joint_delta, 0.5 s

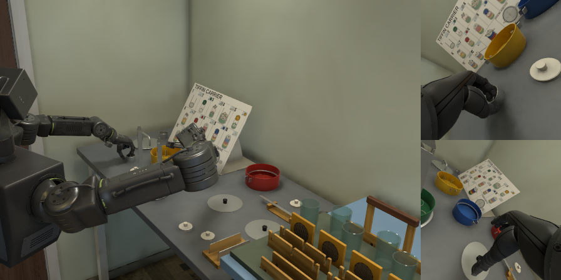R joints 118 51 -120 100 71 -42 49, 624 -220 159, 20 4 -98, 96 20 21, 81, tips 13 -10 103, 18 89 104, 3 90 105, -11 90 102, -24 88 86. L joints 90 30 -109 49 97 -29 -4, 749 243 28, 19 7 -98, -91 39 -15, 15, tips 12 -25 104, 20 -53 105, 6 -54 105, -9 -34 55, -18 -33 50. Torso joints 605. Base. Camera -535 -978 820, 78 49 -38, 54 -84 2

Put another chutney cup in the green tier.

L492499501496497507501501t500500500m500500500r500500500l500500499 B500500500
